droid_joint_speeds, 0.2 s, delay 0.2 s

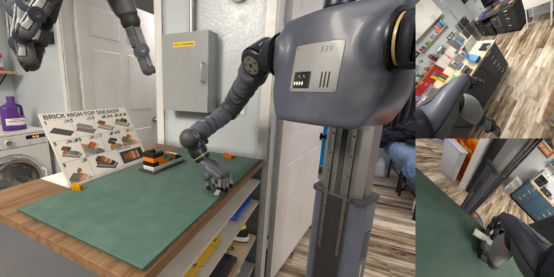R joints -29 52 -6 120 78 -86 -106, 185 -282 4, 0 1 -100, -60 80 1, 5, tips 18 32 106, 18 61 107, 6 44 74, -10 40 65, -21 39 59. L joints 88 21 -65 91 54 -98 60, 606 54 398, 0 0 -100, -100 0 0, 96, tips 15 12 123, 21 -106 124, 4 -106 125, -13 -107 122, -28 -104 102. Torso joints 828. Base. Camera 651 352 371, -54 -82 -21, -84 54 2

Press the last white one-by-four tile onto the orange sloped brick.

[-0.03, 0.05, 0.06, 0.12, 0.05, -0.02, 0.09, 0.99, -0.002, 0.007, -0.003, 0.000, 0.000, 0.000, 0.000, 0.000, -0.013, 0.000, 0.000, -0.008, 0.004, 0.005, -0.007, 0.00, 0.02, 0.01, 0.02, 0.00, 0.00, 0.00, 0.00, 0.000, 0.000, 0.000, 0.000, 0.000, 0.000, 0.000, 0.000, 0.000, 0.000, 0.000, 0.000, 0.000, 0.000, 0.000, 0.000, 0.000, 0.000, 0.00]
